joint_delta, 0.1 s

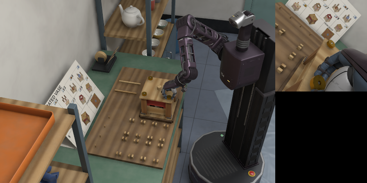R joints 134 2 -128 107 98 -74 131, 469 0 189, 1 -1 -100, 76 -65 1, 19, tips 11 22 104, 20 54 105, 5 54 105, -9 35 48, -18 35 43. Torso joints 615. Base. Camera 1088 1231 1468, -25 -70 -67, -93 37 -4

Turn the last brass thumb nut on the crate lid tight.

R502471488462558479534501t500499500i500502500m500502500r500500500l500499500 T501 B500500500
